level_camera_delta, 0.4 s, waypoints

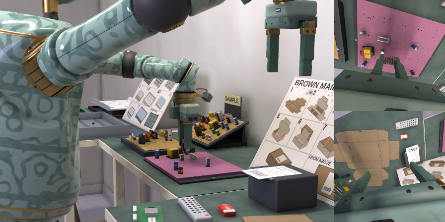R 229 52 938, 0 100 0, -28 0 96, 110. L 53 302 1435, 0 100 0, 38 0 -93, 29. Base. Camera 374, 0 14 99, 100 0 0

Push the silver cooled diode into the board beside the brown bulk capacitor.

R500500500500500500500 L486483662501500500471 B500500500
